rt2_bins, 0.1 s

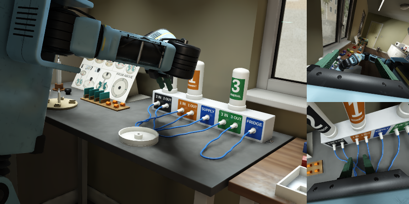R 607 -207 163, 55 -6 -83, -14 -99 -2, 30. L 431 50 578, 7 -99 -7, -100 -8 3, 110. Camera -562 -910 467, 81 52 -26, 56 -83 6

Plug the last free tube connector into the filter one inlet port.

1 128 128 128 128 128 128 185 128 128 128 128 128 128 0
